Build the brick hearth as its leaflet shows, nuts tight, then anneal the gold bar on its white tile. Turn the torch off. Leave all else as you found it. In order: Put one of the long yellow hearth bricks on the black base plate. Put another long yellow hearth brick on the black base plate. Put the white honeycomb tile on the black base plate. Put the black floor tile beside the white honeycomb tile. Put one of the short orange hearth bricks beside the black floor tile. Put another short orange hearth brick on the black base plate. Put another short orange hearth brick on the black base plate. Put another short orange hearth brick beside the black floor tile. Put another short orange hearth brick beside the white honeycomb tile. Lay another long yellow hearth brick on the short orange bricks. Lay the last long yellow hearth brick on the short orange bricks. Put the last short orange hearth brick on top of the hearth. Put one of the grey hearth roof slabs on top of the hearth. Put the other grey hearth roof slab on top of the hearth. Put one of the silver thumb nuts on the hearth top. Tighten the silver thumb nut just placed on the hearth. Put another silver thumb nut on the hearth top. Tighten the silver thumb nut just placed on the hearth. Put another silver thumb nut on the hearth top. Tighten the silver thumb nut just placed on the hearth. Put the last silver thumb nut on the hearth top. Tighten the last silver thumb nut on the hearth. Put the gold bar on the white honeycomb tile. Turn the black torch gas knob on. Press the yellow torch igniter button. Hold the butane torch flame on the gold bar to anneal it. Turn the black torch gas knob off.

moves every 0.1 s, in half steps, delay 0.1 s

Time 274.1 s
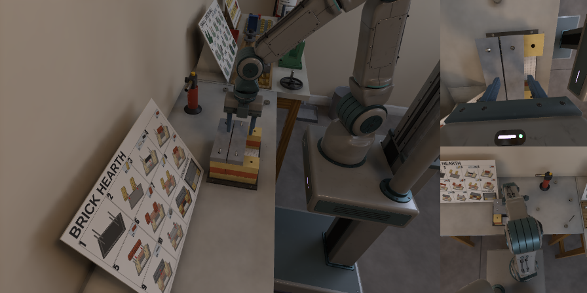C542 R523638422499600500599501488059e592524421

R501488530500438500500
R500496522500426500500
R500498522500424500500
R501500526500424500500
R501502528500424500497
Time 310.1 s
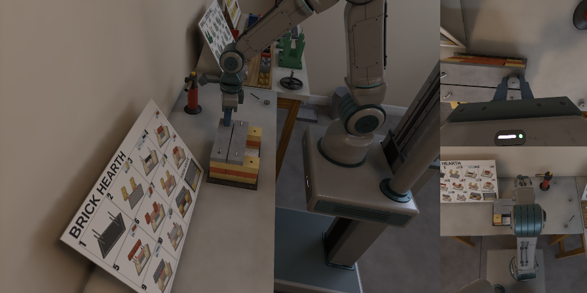C542 R514644438499600500508500600025e580528426

R500500498500622500500
R500500498500618500500
R500500498498608500500
R500500498500590500500
R500500498500556500500
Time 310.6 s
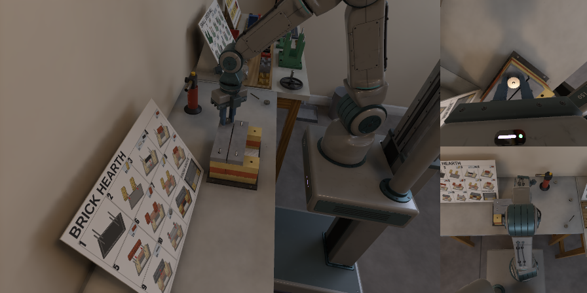C542 R514644438500600500588500548025e579528422

hold
hold
hold
R500500498500534500500
R500500498500566500500
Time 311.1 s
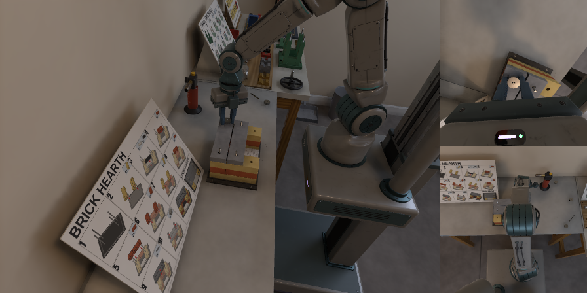C542 R514644438500600500595500531025e579528421

R500500498500586500500e496502478
R500500498500586500500
R500500498500588500500
R500500498500588500500
R500500498500588500500
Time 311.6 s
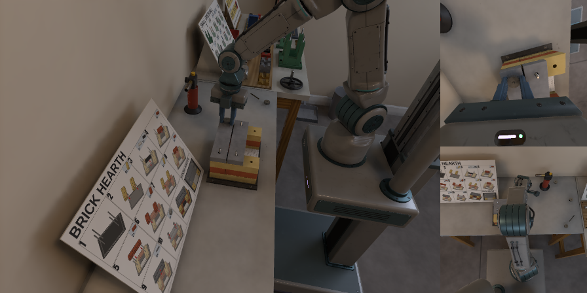C542 R514644438500600500592500461025e578528417

R500500500500582500500
R502500500500554500500
R502500500500522500500
R502500500500506500490
hold
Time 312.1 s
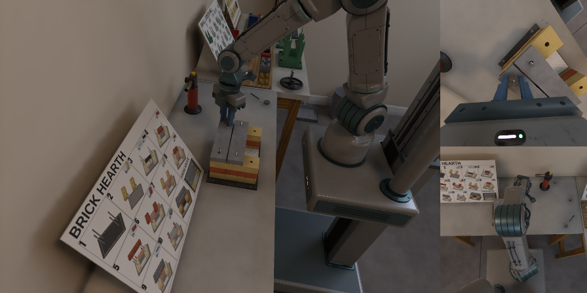C542 R514644438500600500565500424023e577529414

hold
hold
hold
R502500500500500500513
hold
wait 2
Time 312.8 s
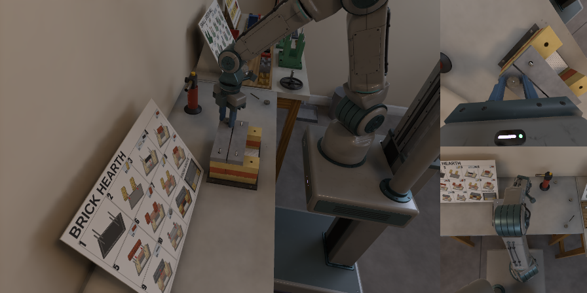C542 R514644438500600500565500424036e577529414

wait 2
R503484504
R508468509500498500500
R516466523500486500500
R527480538500470500500
R539500556500450500500
R547514569500436500503
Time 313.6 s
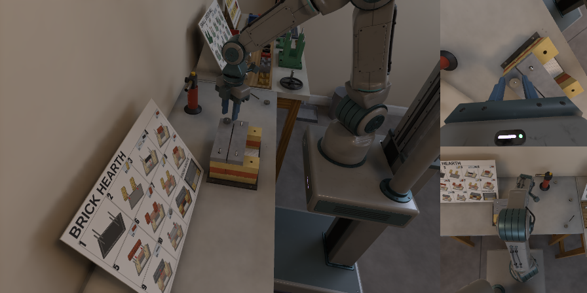C542 R517639442499600500572500430036e582527417

R555522577500428500500
R557526581500426500500
R558526585500426500500
R558528585500426500500
R558526585500426500500
